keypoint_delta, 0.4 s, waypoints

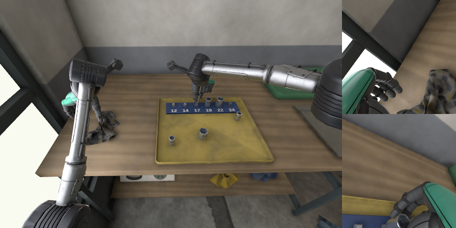R 116 427 538, -1 100 0, 45 1 89, 16, tips 15 30 124, 24 60 125, 5 61 125, -10 43 56, -22 42 51. L -270 374 377, -1 100 0, 87 1 -49, 60, tips 15 -9 124, 21 -84 126, 4 -85 125, -12 -85 122, -28 -87 109. Base. Head -1 39. Camera 488, 0 70 71, 100 0 0

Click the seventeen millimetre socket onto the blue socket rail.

R500522501508501514494500487t503524491i498488495m500489495r500499500l501500500 L500500500t500500500i500500500m499501500r500500500l500500500 B500500500 E500499
